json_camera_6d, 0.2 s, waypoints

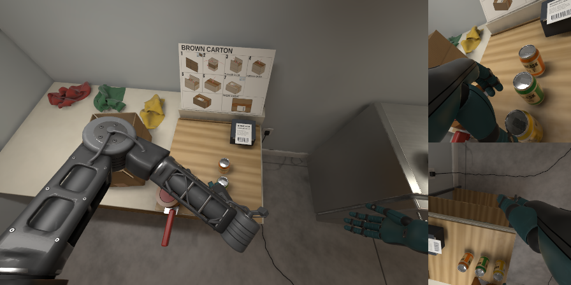R 360 164 444, -77 -35 54, 30 55 78, 30, tips 56 103 75, 27 143 97, 5 153 102, -18 145 97. L 24 208 619, 0 47 88, 48 77 -42, 74, tips 15 -3 124, 24 -91 125, 6 -91 125, -10 -40 66. Base. Head 10 62. Camera 1597, 0 -47 -88
{"right": {"position": [0.360, 0.164, 0.444], "rotation": [0.568, -0.761, 0.313, 0.302, 0.547, 0.781], "gripper": 0.030, "thumb": [0.056, 0.103, 0.075], "index": [0.027, 0.143, 0.097], "middle": [0.005, 0.153, 0.102], "ring": [-0.018, 0.145, 0.097]}, "left": {"position": [0.024, 0.208, 0.619], "rotation": [0.879, -0.421, 0.222, 0.476, 0.775, -0.416], "gripper": 0.074, "thumb": [0.015, -0.003, 0.124], "index": [0.024, -0.091, 0.125], "middle": [0.006, -0.091, 0.125], "ring": [-0.010, -0.040, 0.066]}, "base": [0.000, 0.000, 0.000], "head": [0.174, 1.082]}

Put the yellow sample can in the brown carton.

{"right": {"position": [0.360, 0.164, 0.445], "rotation": [0.570, -0.759, 0.314, 0.298, 0.547, 0.782], "gripper": 0.029, "thumb": [0.056, 0.103, 0.075], "index": [0.026, 0.142, 0.097], "middle": [0.005, 0.153, 0.102], "ring": [-0.018, 0.145, 0.097]}, "left": {"position": [0.029, 0.213, 0.623], "rotation": [0.873, -0.434, 0.224, 0.488, 0.769, -0.413], "gripper": 0.074, "thumb": [0.015, -0.002, 0.124], "index": [0.024, -0.092, 0.125], "middle": [0.006, -0.091, 0.125], "ring": [-0.010, -0.040, 0.066]}, "base": [0.000, 0.000, 0.000], "head": [0.174, 1.082]}
